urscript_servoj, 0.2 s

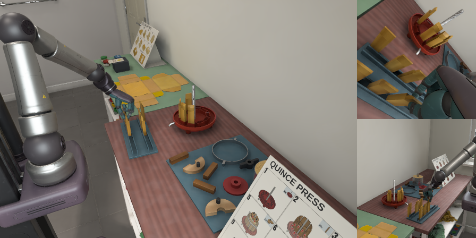R joints -83 23 -32 112 -29 44 76, 361 275 127, -13 -19 -97, 99 -12 -11, 0, tips 15 37 124, 16 56 125, 7 44 69, -10 40 61, -21 40 55. Torso joints 656. Base. Camera 222 -763 736, 30 79 -53, 92 -38 -5
servoj([-1.4489, 0.4002, -0.5651, 1.9629, -0.5090, 0.7761, 1.3301])
rq_move(255)
set_thumb([0.015, 0.037, 0.124])
set_index([0.016, 0.056, 0.125])
set_middle([0.007, 0.044, 0.069])
set_ring([-0.010, 0.040, 0.061])
set_little([-0.021, 0.040, 0.055])
set_torso([0.656])
set_base([0.000, 0.000, 0.0000])

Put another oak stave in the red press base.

servoj([-1.4456, 0.2323, -0.5504, 1.9572, -0.5716, 0.8168, 1.1279])
set_thumb([0.016, 0.050, 0.119])
set_index([0.018, 0.044, 0.120])
set_middle([0.007, 0.044, 0.067])
set_ring([-0.010, 0.040, 0.059])
set_little([-0.021, 0.040, 0.054])
